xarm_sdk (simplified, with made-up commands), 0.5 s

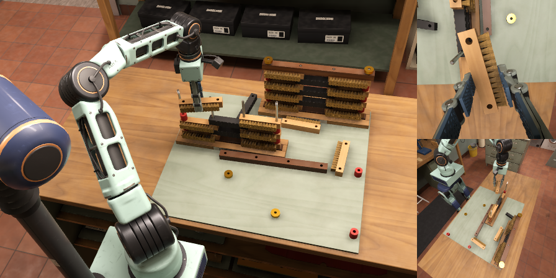R 558 45 1098, 0 0 -100, -97 -24 0, 39. Base. Camera -403 -382 2131, 60 26 -76, 27 -96 -11
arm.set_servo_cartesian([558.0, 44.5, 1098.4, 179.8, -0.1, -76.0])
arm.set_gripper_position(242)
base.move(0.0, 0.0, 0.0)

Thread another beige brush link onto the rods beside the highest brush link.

arm.set_servo_cartesian([585.2, 87.3, 1118.5, 180.0, 0.2, -88.2])
arm.set_gripper_position(186)
base.move(-0.1, 0.1, 0.0)
